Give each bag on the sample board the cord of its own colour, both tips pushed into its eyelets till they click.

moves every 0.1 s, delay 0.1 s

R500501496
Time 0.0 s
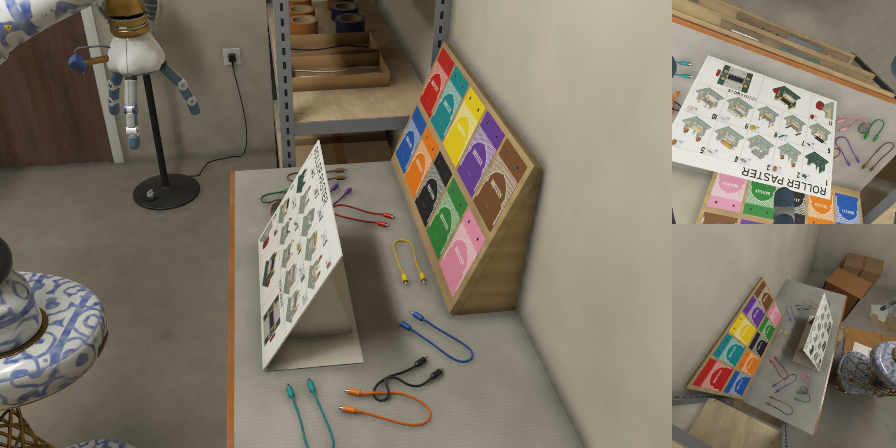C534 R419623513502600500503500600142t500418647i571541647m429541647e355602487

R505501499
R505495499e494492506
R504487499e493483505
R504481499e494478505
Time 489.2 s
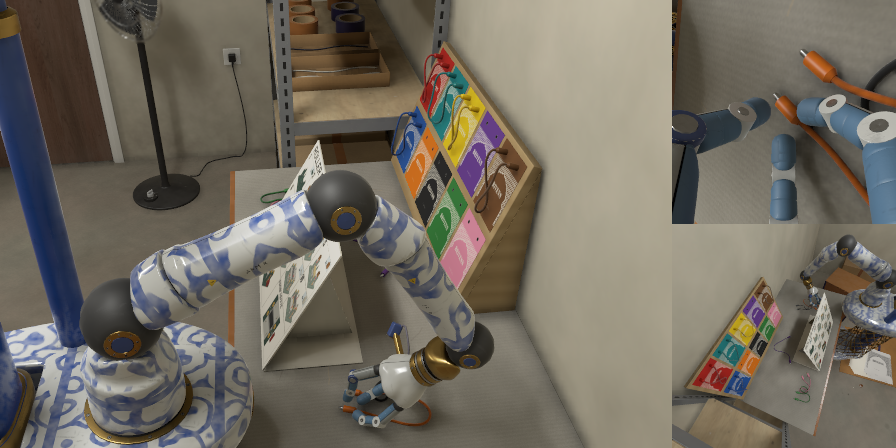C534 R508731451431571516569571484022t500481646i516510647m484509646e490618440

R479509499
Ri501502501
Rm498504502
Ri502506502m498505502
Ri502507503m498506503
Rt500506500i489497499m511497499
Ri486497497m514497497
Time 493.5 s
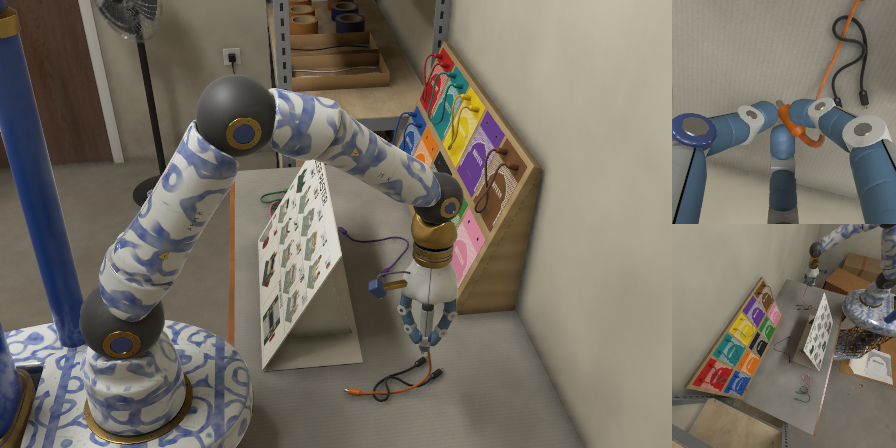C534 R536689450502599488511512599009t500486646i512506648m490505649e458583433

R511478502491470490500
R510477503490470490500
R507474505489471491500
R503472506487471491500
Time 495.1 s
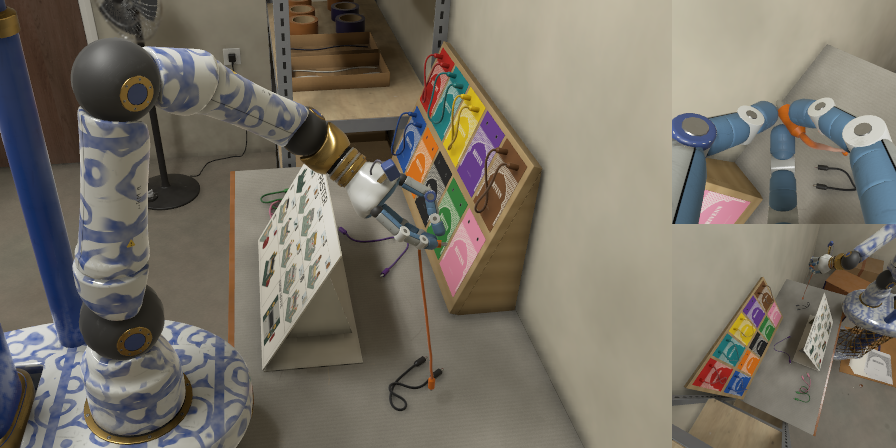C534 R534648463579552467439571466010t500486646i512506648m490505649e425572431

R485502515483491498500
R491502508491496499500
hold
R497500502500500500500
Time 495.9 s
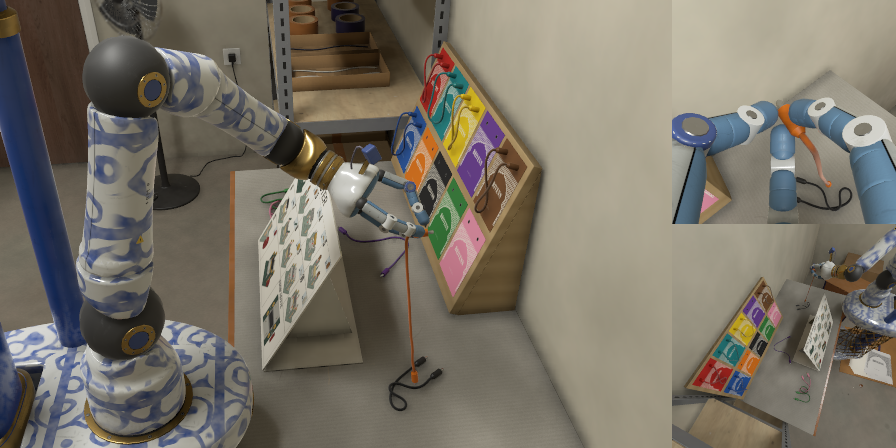C534 R530648468584542466446564445009t500486646i512506648m490505649e427573434

R495500502
hold
hold
hold
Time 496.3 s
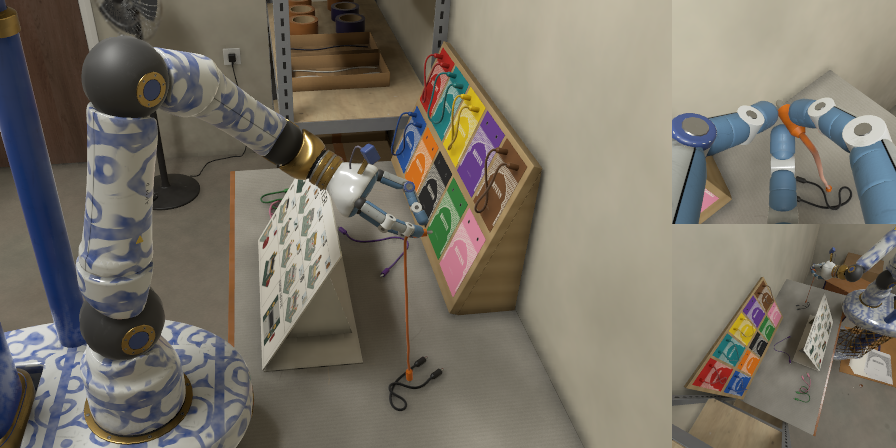C534 R530648468584542466446564445009t500486646i512506648m490505649e426573434

hold
B500502500
B500506500
B500510500
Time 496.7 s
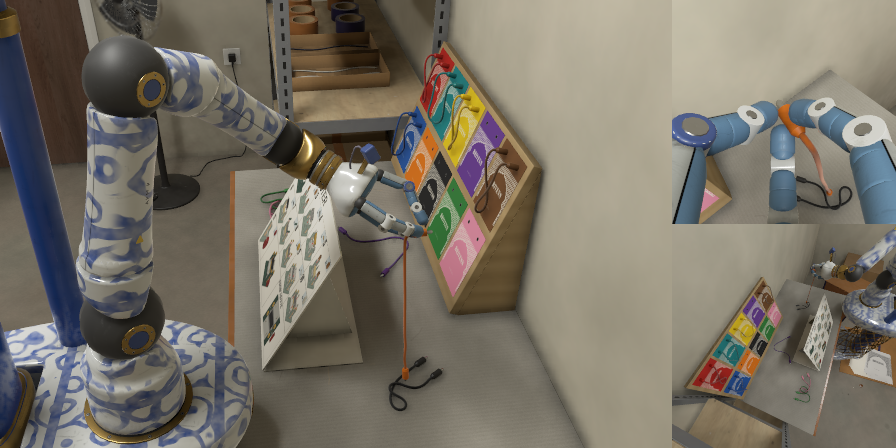C534 R530648469584542466446564445009t500486646i512506648m490505649e426573434

B500515500
B499520500
B499524500
B499528500
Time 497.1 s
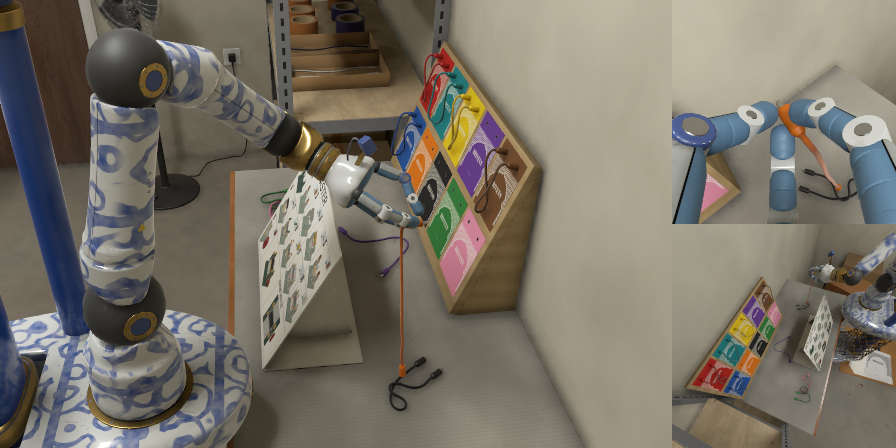C534 R529648476584542466446564445009t500486646i512506648m490505649e425573441

B499532500
B499535499
B499538499
B499542500
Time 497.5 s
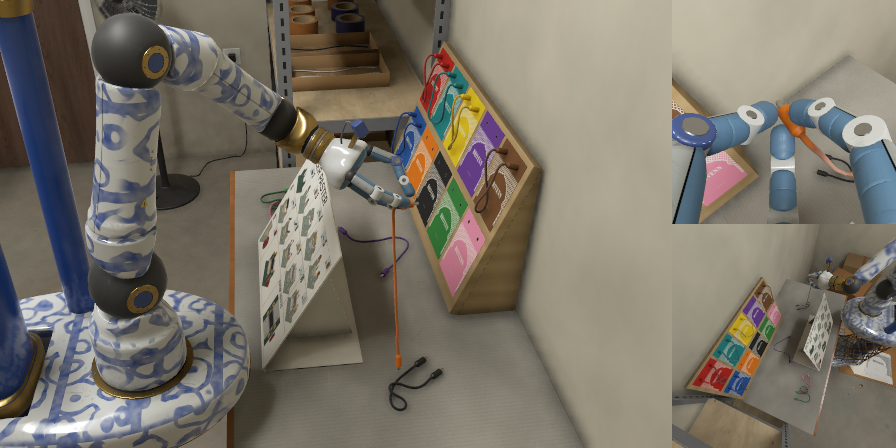C534 R526648491584542466446564445009t500486646i512506648m490505649e423573455

B499545500
B499547500
B499549500
B499550500
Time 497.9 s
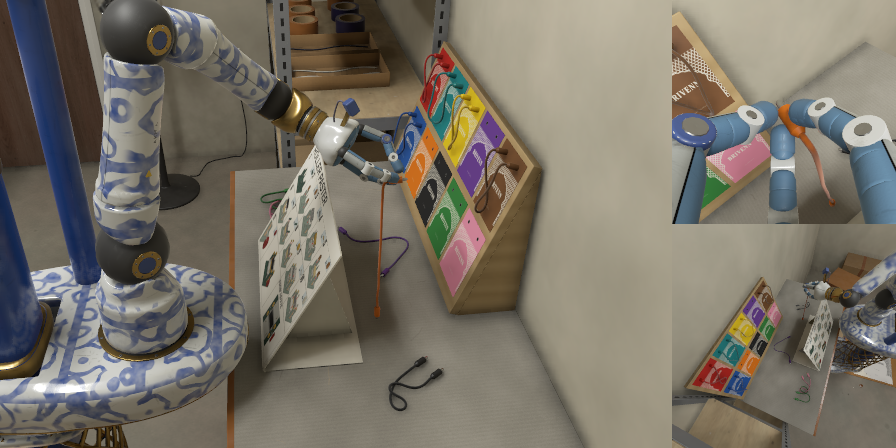C534 R523648511584542466446564445009t500486646i512506648m490505649e420573474

B499551500
B499552500
B499553499
B499553499
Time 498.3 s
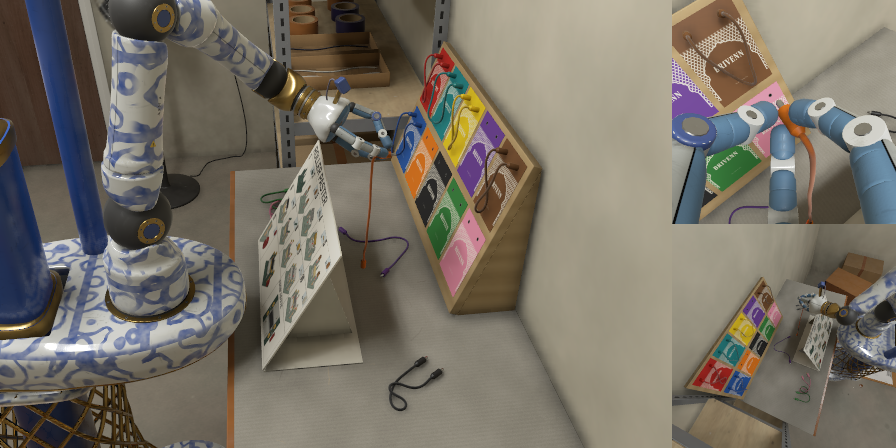C534 R520648534584542466446564445009t500486646i512506648m490505649e417573497

B499552500
B498551501
B496549502
B501547500
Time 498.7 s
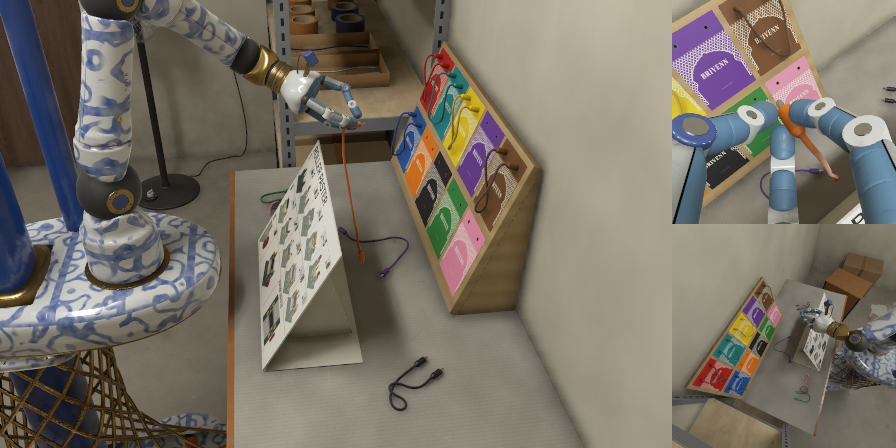C534 R508645556585540466447565446009t500486646i512506648m490505649e416574522

B504547503
B500545500
B498542499
B498538498
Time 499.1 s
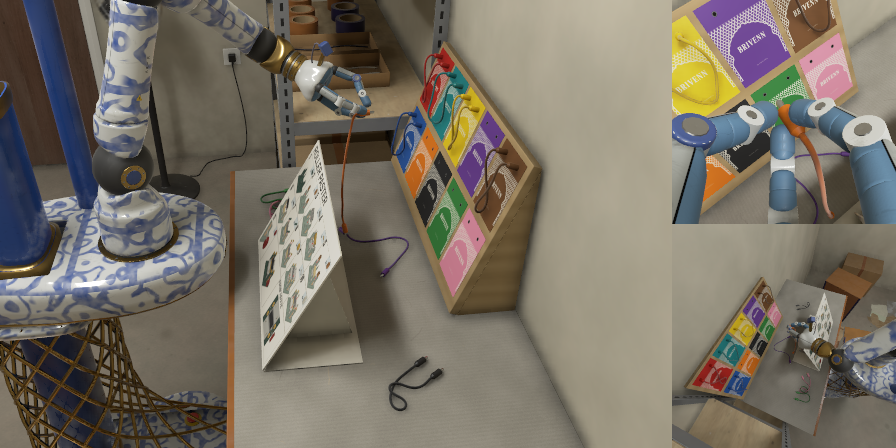C534 R512648577584542466446564445009t500486646i512506648m490505649e418575545

B498534498
B498530499
B499526500
B500523500
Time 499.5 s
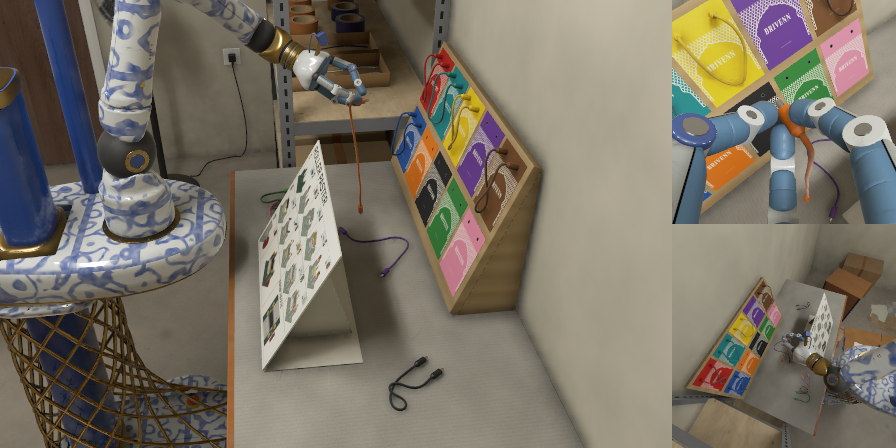C534 R510648592584542466446564445009t500486646i512506648m490505649e415575560

B499518499
B499514499
B500509500
B500504500
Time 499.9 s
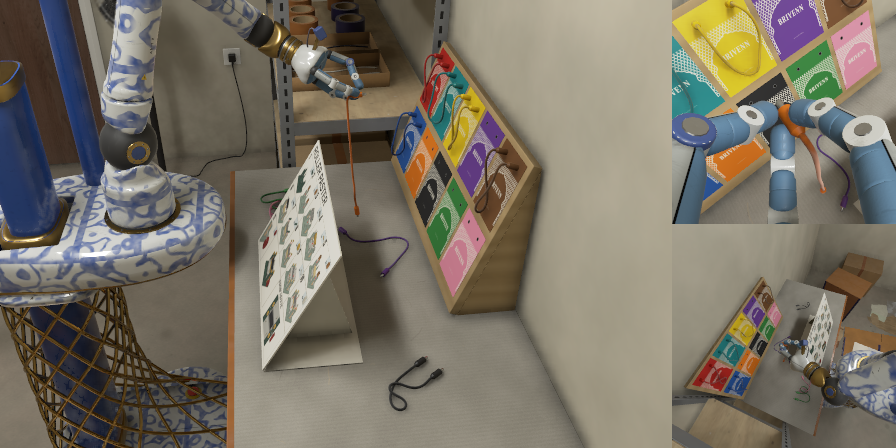C534 R509648599584542466446564446009t500486646i512506648m490505649e414575568

hold
hold
hold
hold
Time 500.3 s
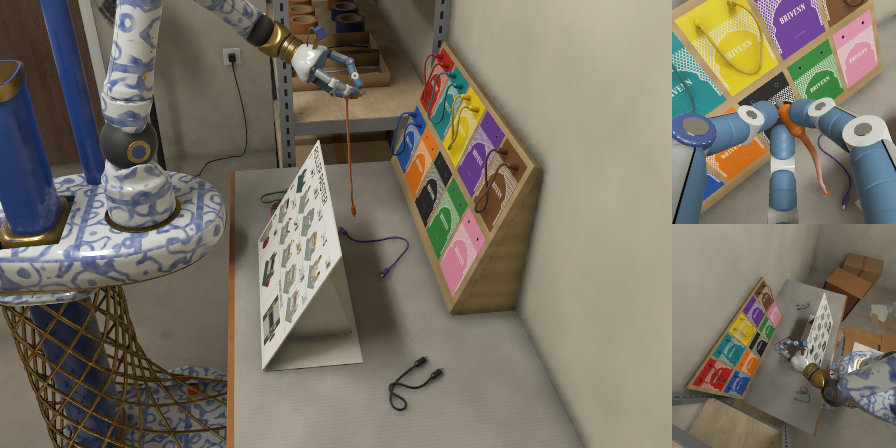C534 R509648599584542466446564446009t500486646i512506648m490505649e414575569

hold
hold
hold
R498499512509499502500
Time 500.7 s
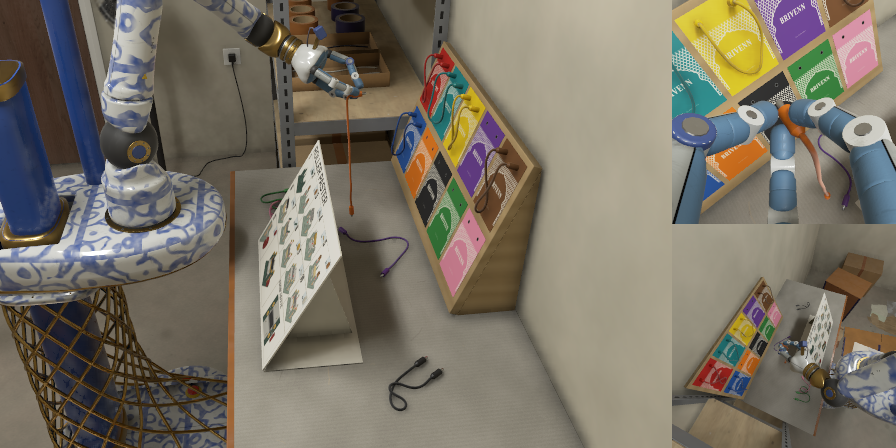C534 R509648599584542466446564446009t500486646i512506648m490505649e414575569

R495499525518498504500
R492499533525498506500
R492498539529498508500
R492499542531498510500
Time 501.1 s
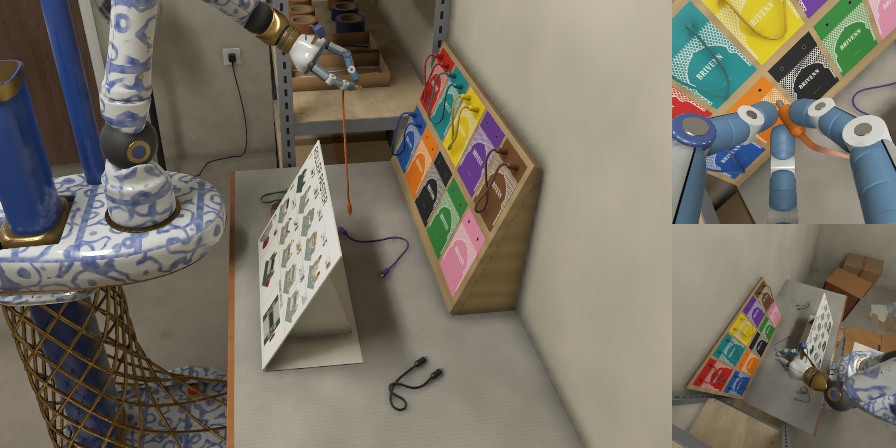C534 R506648611581556482442574465009t500486646i512506648m490505649e411574567

R492499543531499512500
R492498542530500514500
R493498542529501515500
R493499543528502517500
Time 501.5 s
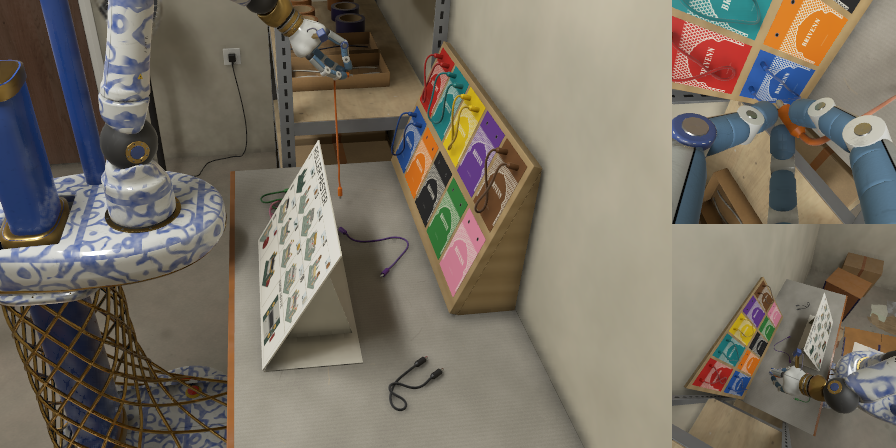C534 R502648631569572512428569499010t500486646i512506648m490505649e410574566

R493501541527502518500
R494508531526502519500
R496515517523502519500
R501522494515501513500
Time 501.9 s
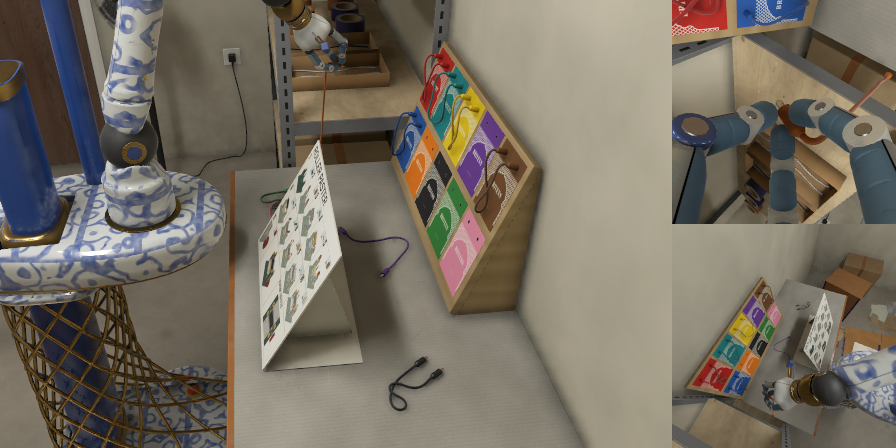C534 R499651647549578539413542525010t500486646i512506648m490505649e415575567

R504528473507500506500
R504530464
R504529462
R505529463
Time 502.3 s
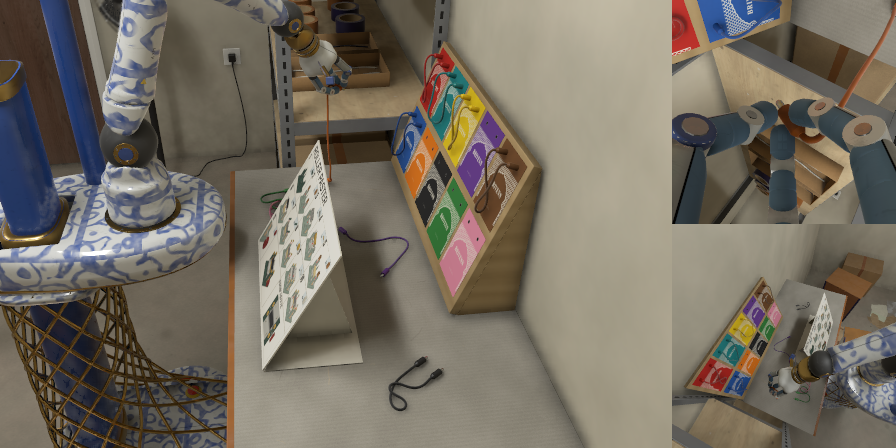C534 R500663636542578546410532529010t500486646i512506648m490505649e419575562

R508529464
R517529472
R527528482e537515485
R535523497e540519495
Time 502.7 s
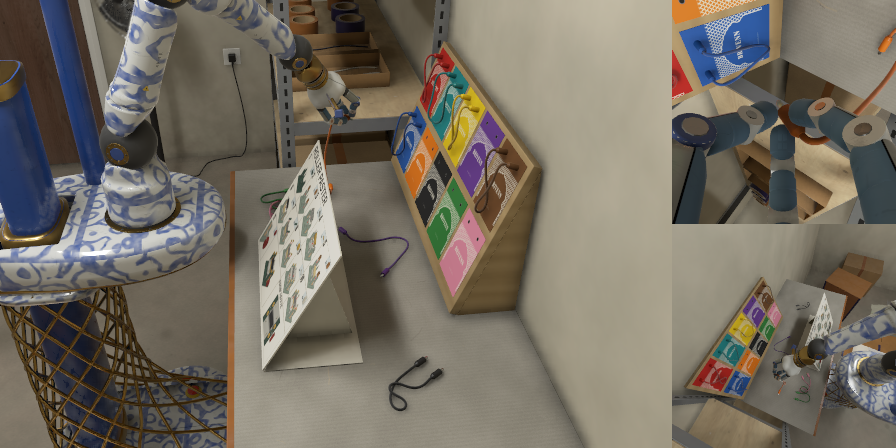C534 R506676623542578546410532529010t500486646i512506648m490505649e426577554

R540517508
R541514514
R542512516
R542512516
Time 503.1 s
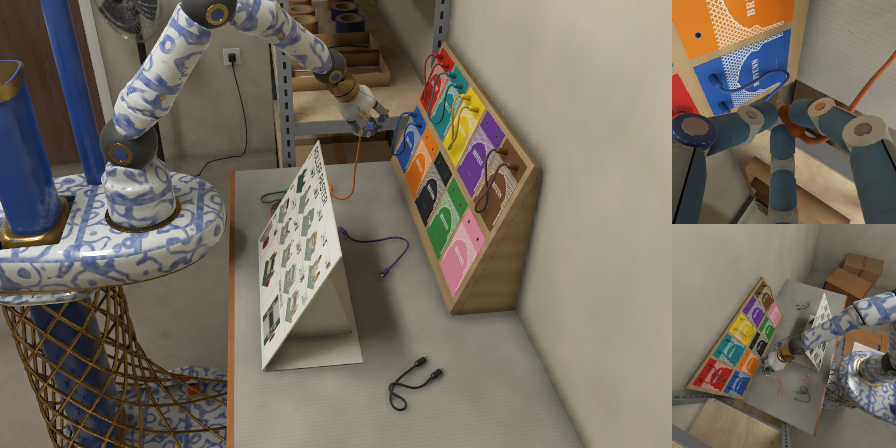C534 R524683626541578546409531528010t500486646i512506648m490505649e444587555

R541512516
R535510512
R527508507
R519506503
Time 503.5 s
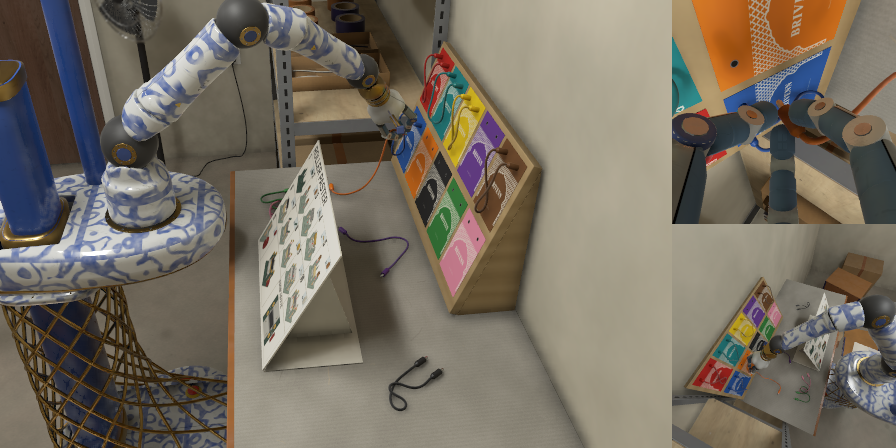C534 R541689632541578546409531528010t500486646i512506648m490505649e457598561

R514504502
R507502502
R502500501
hold
